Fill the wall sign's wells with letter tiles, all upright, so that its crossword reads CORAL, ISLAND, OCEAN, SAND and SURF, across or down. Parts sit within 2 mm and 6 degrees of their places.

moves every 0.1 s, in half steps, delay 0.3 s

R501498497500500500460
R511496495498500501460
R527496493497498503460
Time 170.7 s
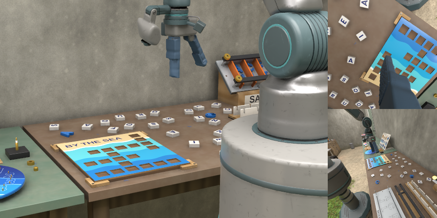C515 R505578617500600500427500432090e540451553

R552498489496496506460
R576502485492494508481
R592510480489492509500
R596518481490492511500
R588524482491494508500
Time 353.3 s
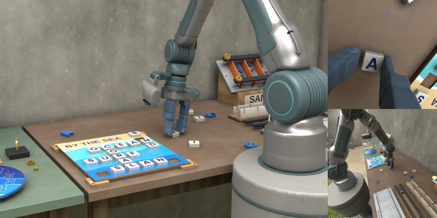C515 R501632654488599488428483432034e544494613

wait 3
R500482500
R499470498500498500500
R498468494500488500500
R496476491498476501500
R492482486498458501500
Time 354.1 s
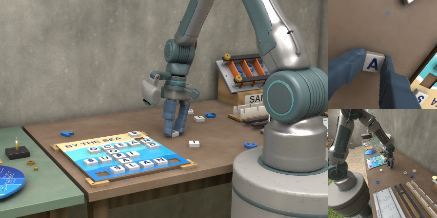C515 R501630654488599489428483432028e545493611

R490486482500442500500
R489486479500432500500
R489484479500426500500
R489486481500424500500
R488486481500422500500
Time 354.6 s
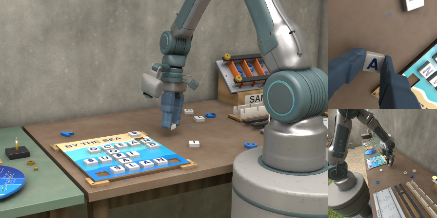C515 R499625651493599485458483411028e544492609

R488488483498422501500
R489488485498422501500
R487490486500424500500
R487492486500424500500
R486496488500422500500
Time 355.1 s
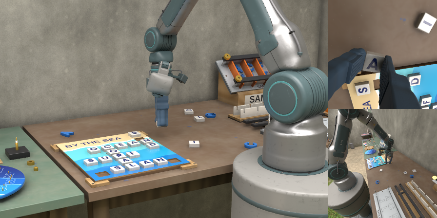C515 R495621646505598483528483405028e539493606

R485498491500422500500
R483500492500422500500
R483502490500422500500
R483504490500422500500
R482506493501424502500
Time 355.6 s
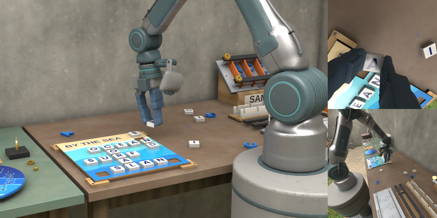C515 R491620643515598491584482448028e535494603

R480508493501426502500
R480512493500430500500
R482512494500442500500
R487510495501454502500
R492506497501468502500
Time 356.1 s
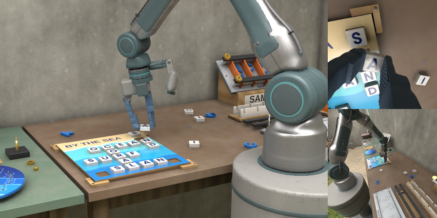C515 R486623641517598503597482516028e530494599

R495502498501482502500
R499500498498492501500
hold
hold
hold
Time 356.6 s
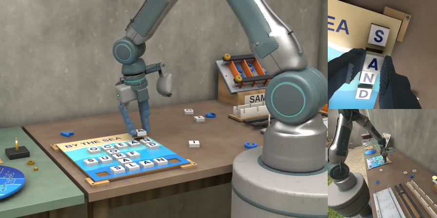C515 R482625640515598509587483547028e529495598

hold
hold
R503498501
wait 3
R504502500501500497500
R504508500
R502512499502500499500
R502510499
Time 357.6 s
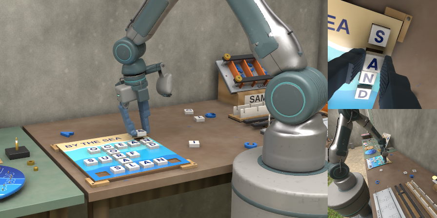C515 R482625641515599508587483547028e529495598

R502508499
R503508501500500500500
R503508501
R502506499
hold
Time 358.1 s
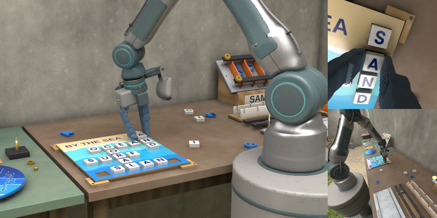C515 R483629641516598509586481547028e527497599

hold
R502500499
R502498499499500498510
R502498499500500500504
hold
hold
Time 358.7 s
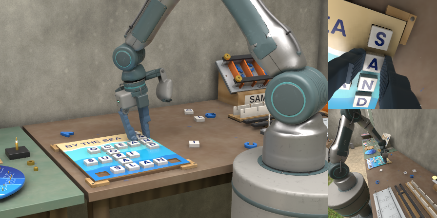C515 R483630641516598509586482547028e526497600

hold
hold
R502484499
R503472501
R509472511500502500500
R516480528500504500505
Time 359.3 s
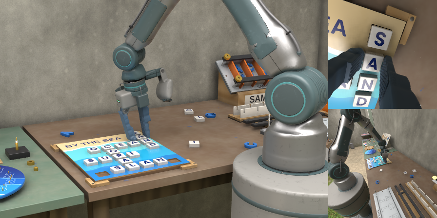C515 R483630641516598509586482547031e527497600

R527482552500506500500
R537480571500508500500
R544484583500510500500
R548488591500512500500
R548492597500512500500
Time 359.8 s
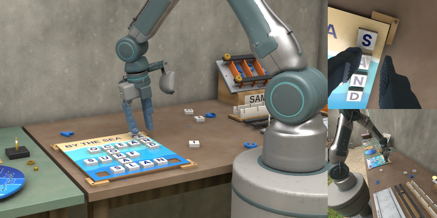C515 R487623649516598508588482544037e532495603

R549492599502512499500
R550496596502512499500
R550498596502512499500
R550500596502512499500
R548502597503512501500
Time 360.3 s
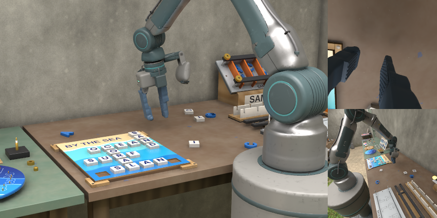C515 R499621675517598505592482534037e537499616

R547506595503512501500
R547508595502512499500
R546508591502512499500
R543508584502512499500
R537506571503510501500
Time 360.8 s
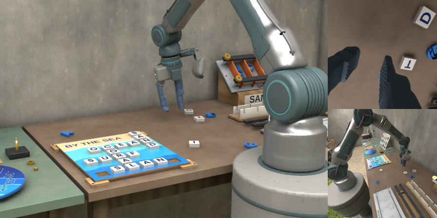C515 R513623701517598503596483523037e542509631

R529504557503506501500
R519502535502504499500
R510500518
R503498507
hold
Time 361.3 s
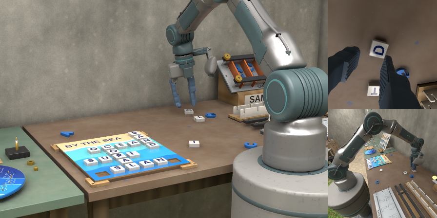C515 R523625721517599502597483515037e545518642

hold
hold
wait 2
R498496494
hold
hold
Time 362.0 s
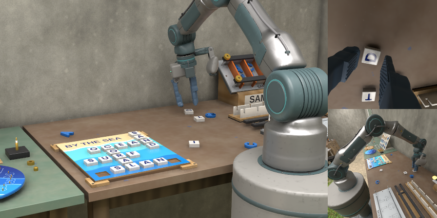C515 R523625723517598502597482514037e545519643

hold
R501508497
R501520497
R501524497
R501522497
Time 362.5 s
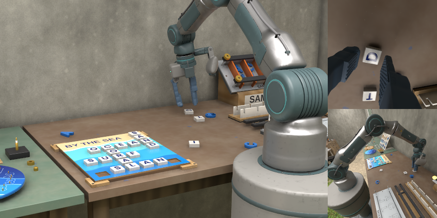C515 R523626723517598503597482514037e545519643

R500514496
R498506496
R499500498
hold
R501498497500500500463
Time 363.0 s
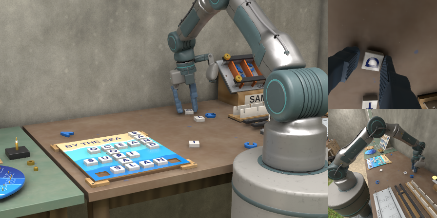C515 R523631722517598502597482514037e545522644

hold
hold
R499496498
hold
hold
hold
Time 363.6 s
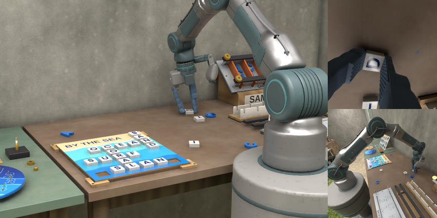C515 R523631723517598502597482514028e545522644

hold
R501482497
R500470496
R498468486501504502500
R497478468500508500500
R493484444500514500500
R491486423500520500500
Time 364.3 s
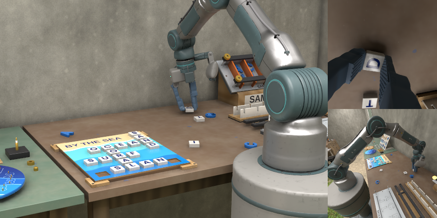C515 R523628722517598502597483514028e545519642

R490486406500524500500
R488488396497526499500
R487488394497526499500
R487488394498528501500
R488488392498528501500
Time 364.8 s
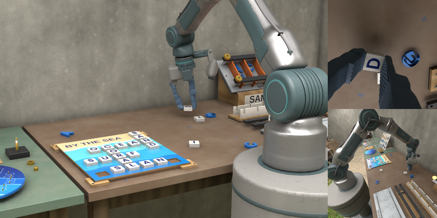C515 R521624704517599500598483497028e545507631

R488490392498528501500
R487490393497528499500
R487492393497528499500
R487492393500528500500
R487492394500528500500
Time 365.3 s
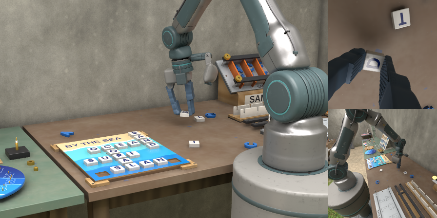C515 R518622676516599496594483472028e545496616

R487494393498528501500
R485496393498526501500
R485496395498526501500
R487498394498528501500
R487498394498528501500
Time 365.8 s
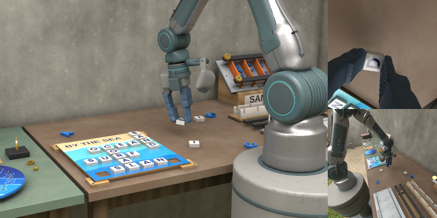C515 R514621647515599492584483448028e547488601

R485500393498528501500
R485500393498528501500
R485502395496528502500
R486504402496526502500
R487508408498524501500
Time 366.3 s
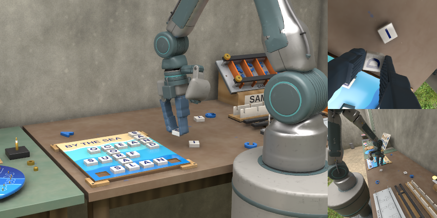C515 R510621619512599489568483429028e548483588

R488510420498522501500
R490512437498516501500
R493508459498510501500
R497504477498506501500
hold
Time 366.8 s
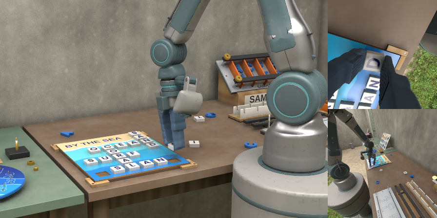C515 R506624594509599486550483415028e548482580

hold
R500498500
hold
hold
hold
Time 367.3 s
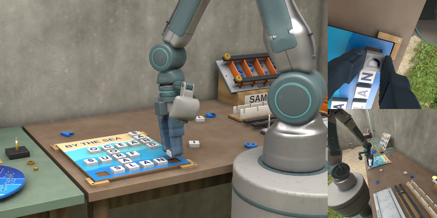C515 R505625590509598485547483414028e547482579

R503498501
R505500502
hold
hold
hold
R502502499498500501500
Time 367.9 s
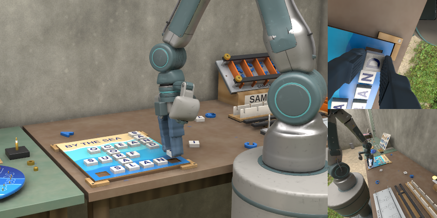C515 R506625590509598485547482414028e547482580

R502508499497500503500
R502512499
R502512499
R502510499
R502510499
R502508499
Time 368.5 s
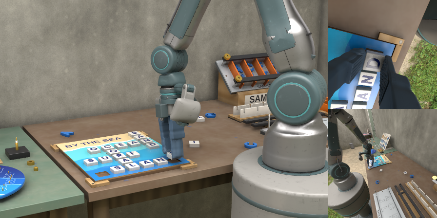C515 R506628590507598483548482414028e545483581

R502504499
hold
hold
hold
R502498499498500501510
R502498499498500501504
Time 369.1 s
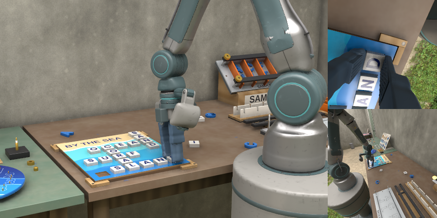C515 R506630590507598484548482414028e543484582

R503498501500500500500
R503500501
hold
hold
R504486498
R503472501
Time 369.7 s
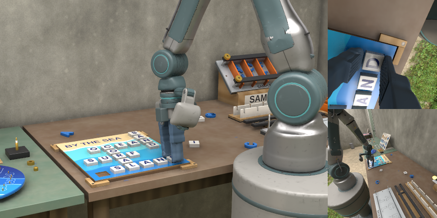C515 R506630591507598483548482414031e543484582

R507472512500506500500
R511480526500510500505
R519482549500518500500
R527480567502524499500
R532484580502530499500
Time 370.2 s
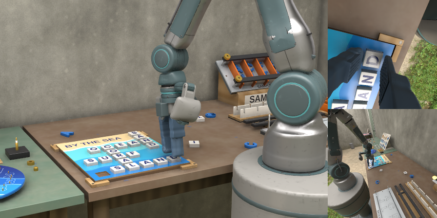C515 R507625592507598483545482413032e548482581

R533492588502532499500
R533502588501532497500
R531508582503530497500
R528512571504524498500
R523510558502520499500
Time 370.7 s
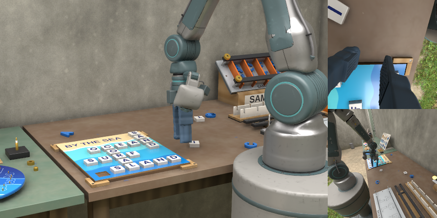C515 R514622612503598482522482404037e553482589

R516508537502514499500
R509504520502508499500
R503500507
R500498500502500499500
hold
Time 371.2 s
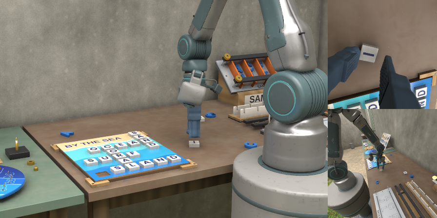C515 R519625627500598482504482402037e554484596

hold
R502498499
hold
R502504499
R502516499
R502524499500498500500
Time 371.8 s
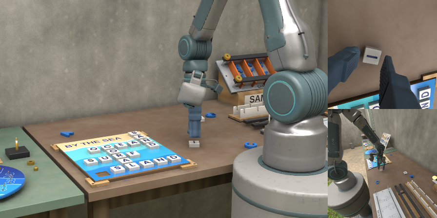C515 R520625628500598483503483402037e554484597

R500524500
R499520498
R501512497
R501504497
hold
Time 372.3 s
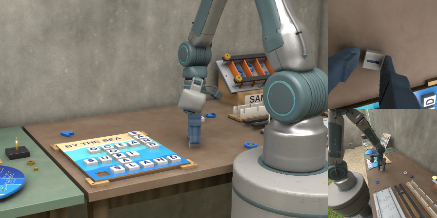C515 R520631628501598482504482402037e550487601

hold
R502498499500500500463
hold
hold
hold
hold
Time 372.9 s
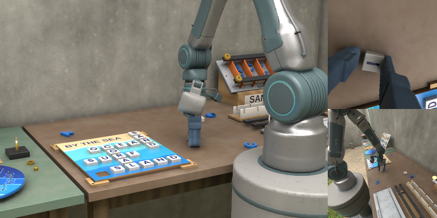C515 R520632628501598482504482402029e550487601

hold
R499484498
R499470498
R493468490
R483474481500496500500
R467476464500492500500
